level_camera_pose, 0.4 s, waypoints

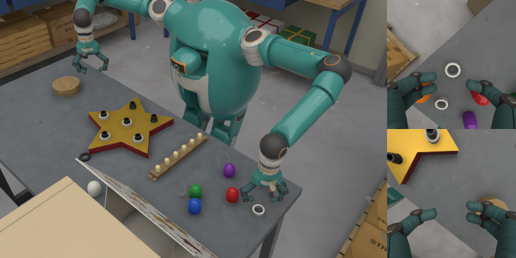R -411 804 1275, 0 100 -1, -99 0 -11, 48, tips 0 -33 129, 12 32 131, -12 32 131. L 224 889 683, 1 100 1, -99 1 -12, 48, tips 0 33 130, 12 -32 131, -12 -32 131. Base. Camera 948, 1 66 75, 100 -1 0
R397701569500600499401500489048t500500500i500500500m500500500 L556722421501600501401501488048t500500500i500500500m500500500 B500500500

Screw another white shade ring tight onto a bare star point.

R397701569500600499401500489049 L555734421501600501401501488048
